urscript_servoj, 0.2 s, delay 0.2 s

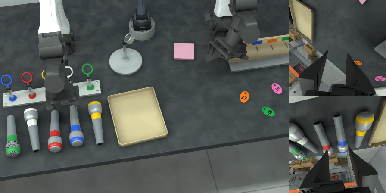R joints 2 3 106 50 88 -3, 391 -285 103, 36 5 -93, -10 99 2, 55. L joints -3 -25 127 58 68 23, 265 229 128, 34 -36 -87, -29 84 -46, 53. Camera 1283 -83 1438, -56 4 -83, 9 100 -2
servoj([0.0330, 0.0452, 1.8544, 0.8705, 1.5286, -0.0606]) # right
rq_move(68) # right
servoj([-0.0464, -0.4357, 2.2104, 1.0115, 1.1833, 0.4041]) # left
rq_move(75) # left

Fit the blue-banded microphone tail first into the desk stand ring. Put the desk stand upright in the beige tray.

servoj([0.0826, 0.3458, 1.5454, 1.0740, 1.5684, 0.0395]) # right
servoj([0.3158, -0.1397, 2.0430, 1.1297, 1.1616, 0.7603]) # left
rq_move(85) # left
